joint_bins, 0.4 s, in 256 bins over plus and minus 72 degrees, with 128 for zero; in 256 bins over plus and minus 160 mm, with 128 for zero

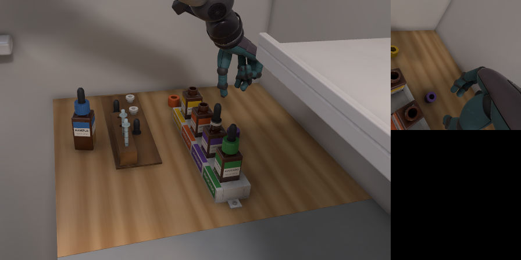R joints 52 54 24 74 2 22 -36, 616 -349 158, 0 -1 -100, 99 -14 0, 42, tips 15 18 124, 24 75 126, 7 75 125, -10 41 66, -22 40 59. Torso joints 790. Base. Camera -84 -709 534, 71 46 -53, 57 -82 7

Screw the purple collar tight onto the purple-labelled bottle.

125 150 132 110 125 129 117 111 128 128 128 128 128 128 128 128 128 128 128 128 128 128 128 128 128 128 128
